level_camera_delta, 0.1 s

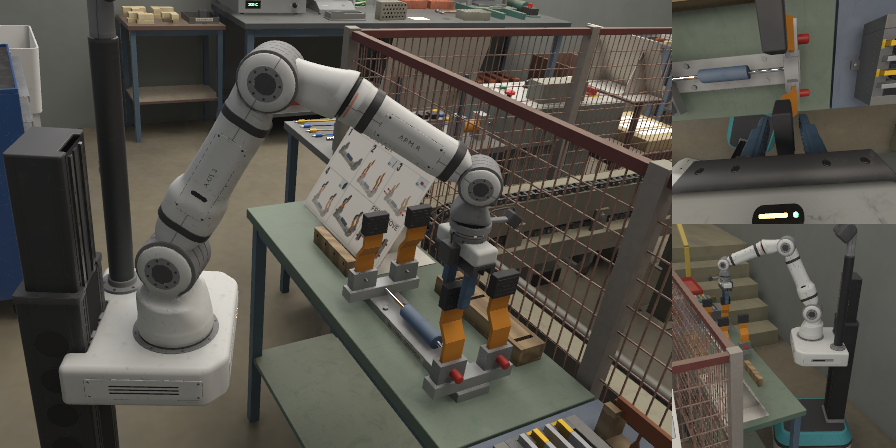R 269 613 939, 0 100 0, 45 0 -89, 38. Base. Camera 1657, 4 46 89, 100 -9 0

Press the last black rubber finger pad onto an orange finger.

R500479500 B500500500
